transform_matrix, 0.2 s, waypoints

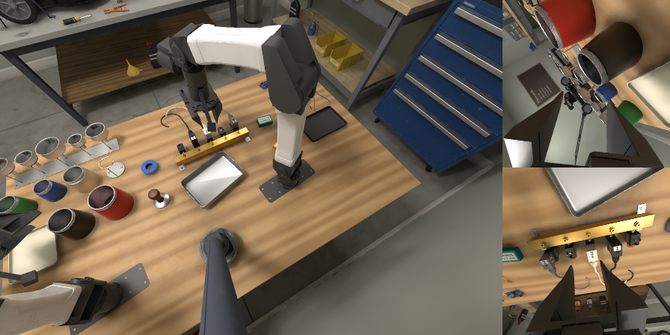R 330 -168 938, 16 -1 -99, 11 99 1, 46. L 302 356 931, 72 -53 -45, 13 74 -66, 75. Camera -107 -36 1446, 39 -26 -88, -56 -83 0
right matrix: -0.981 0.105 0.165 0.330 0.106 0.994 -0.006 -0.168 -0.164 0.012 -0.986 0.938; gripper: 0.046
left matrix: -0.684 0.126 0.719 0.302 -0.420 0.737 -0.529 0.356 -0.596 -0.664 -0.452 0.931; gripper: 0.075

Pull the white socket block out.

right matrix: -0.989 0.122 0.084 0.327 0.122 0.992 -0.006 -0.157 -0.084 0.004 -0.996 0.932; gripper: 0.044
